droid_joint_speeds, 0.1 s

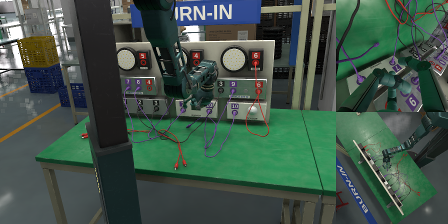R joints -37 14 84 5 -96 -74, 343 335 129, -25 66 -70, -26 65 71, 37, tips 0 30 106, 22 13 152, -22 13 153. Torso joints 830. Base. Camera -232 -895 676, 32 87 -39, 93 -37 -7

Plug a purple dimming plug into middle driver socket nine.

[-0.02, 0.09, -0.20, 0.01, 0.07, -0.08, 0.75, 0.000, 0.000, 0.000, 0.000, 0.000, 0.000, 0.000, 0.000, 0.000, 0.000, 0.000, 0.000, 0.00]
